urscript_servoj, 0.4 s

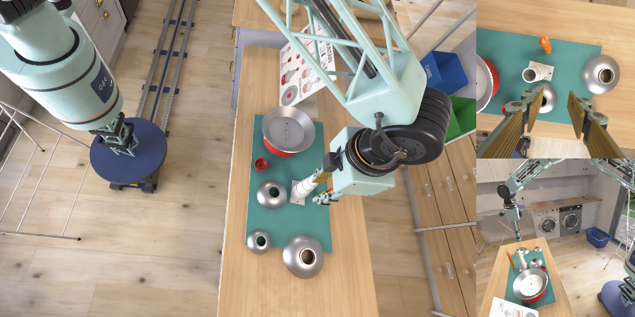R joints 24 55 64 1 59 -25, 945 -404 288, 4 1 -100, 0 -100 -1, 46. Torso joints 228. Base. Camera 677 -598 884, 4 40 -92, 99 8 8
servoj([0.4226, 0.9540, 1.1248, 0.0253, 1.0272, -0.4327])
rq_move(188)
set_torso([0.228])
set_base([0.000, 0.000, 0.0000])

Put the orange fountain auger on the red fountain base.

servoj([0.3644, 1.0971, 0.8079, 0.0282, 1.1775, -0.3730])
set_base([0.000, 0.000, 0.0001])
